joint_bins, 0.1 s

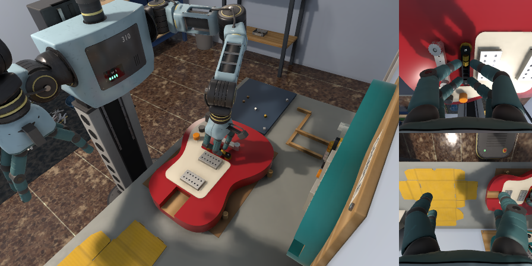R joints 0 108 28 113 -61 107 122, 354 -361 321, 0 0 -100, 0 100 0, 112, tips 19 -66 131, 19 66 131, -19 66 131, -19 -66 131. L joints 92 19 -102 88 -83 82 -24, 458 32 71, -9 1 -100, -3 -100 -1, 13, tips 19 15 131, 19 -14 130, -19 -12 130, -19 11 129. Torso joints 676. Base. Camera 776 -415 684, -47 53 -71, 80 60 -7

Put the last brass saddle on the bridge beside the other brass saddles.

128 128 128 128 128 128 128 255 128 128 128 128 128 128 128 128 128 128 128 128 129 128 129 128 129 129 128 36 128 129 128 128 128 128 128 128 128 128 128 128 128 128 128 128
